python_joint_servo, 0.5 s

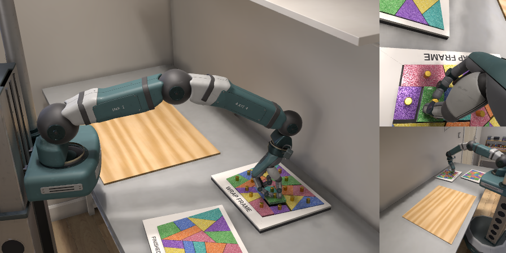R joints 1 70 50 80 -155, 663 -34 41, 25 -25 -93, -88 34 -33, 4, tips 21 22 125, 21 43 117, 5 40 64. Torso joints 628. Base. Camera 302 -1335 985, 8 88 -46, 99 -11 -4
arm.servo_j([0.011, 1.214, 0.876, 1.389, -2.713])
arm.gripper.move(0.004)
arm.move_thumb(0.021, 0.022, 0.125)
arm.move_index(0.021, 0.043, 0.117)
arm.move_middle(0.005, 0.040, 0.064)
torso.move(0.628)
base.move(0.000, 0.000, 0.000)

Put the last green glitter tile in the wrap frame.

arm.servo_j([0.009, 1.233, 0.862, 1.386, -2.711])
arm.gripper.move(0.000)
arm.move_thumb(0.021, 0.027, 0.125)
arm.move_index(0.021, 0.040, 0.116)
